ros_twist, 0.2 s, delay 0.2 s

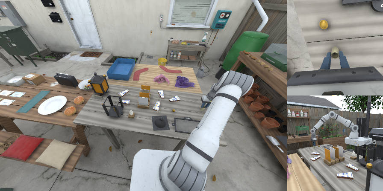R 583 -367 49, -1 0 -100, 9 100 0, 24. Base. Camera 4 156 760, 69 5 -72, 7 -100 0

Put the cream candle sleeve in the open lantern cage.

twist: {linear: {x: -0.008, y: 0.056, z: 0.138}, angular: {x: 0.00, y: 0.00, z: -0.02}}
gripper: {position: 0.018}
cmd_vel: {linear: {x: 0.000, y: 0.000}, angular: {z: 0.00}}
